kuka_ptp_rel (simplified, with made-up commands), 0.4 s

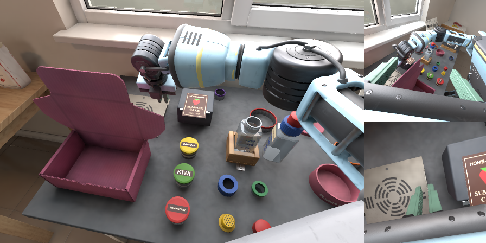R joints 118 10 -97 66 -107 80 82, 661 -69 879, 31 -13 -94, -40 -92 0, 13. L joints 97 42 -19 92 -57 91 -32, 499 209 1220, 0 -95 -33, -100 0 0, 110. Torso joints 384. Base. Head -14 49. Camera 198 -19 1283, 64 -16 -75, -25 -97 0

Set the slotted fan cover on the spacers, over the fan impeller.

R: PTP_REL {A1 -2.49, A2 -0.37, A3 -1.02, A4 -1.01, A5 -1.66, A6 -2.29, A7 0.41}
L: PTP_REL {A1 -0.01, A2 0.03, A3 0.03, A4 0.05, A5 0.02, A6 0.00, A7 0.02}
